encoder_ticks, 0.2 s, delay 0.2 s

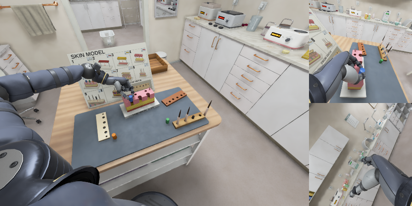R joints 63 103 -16 143 -137 101 -16, 375 -474 523, 98 -20 0, -20 -97 -11, 96, tips 15 -12 123, 21 106 124, 4 106 125, -13 107 122, -28 104 102. L joints 86 82 -101 91 147 -52 -24, 481 340 132, -25 -66 -71, -93 36 -1, 6, tips 15 -33 124, 16 -63 125, 7 -45 63, -10 -42 56, -22 -41 51. Torso joints 697. Base. Head 25 47. Camera 123 33 559, 62 29 -73, 42 -91 0
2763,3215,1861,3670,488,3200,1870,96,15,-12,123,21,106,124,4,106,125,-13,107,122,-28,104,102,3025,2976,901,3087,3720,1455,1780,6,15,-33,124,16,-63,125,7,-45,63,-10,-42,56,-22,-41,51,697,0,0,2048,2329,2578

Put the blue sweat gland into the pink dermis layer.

2763,3215,1861,3670,488,3200,1870,96,15,-12,123,21,106,124,4,106,125,-13,107,122,-28,104,102,3012,2971,899,3081,3728,1462,1763,0,16,-44,121,17,-52,122,7,-44,64,-10,-42,56,-21,-41,52,697,0,0,2048,2327,2578
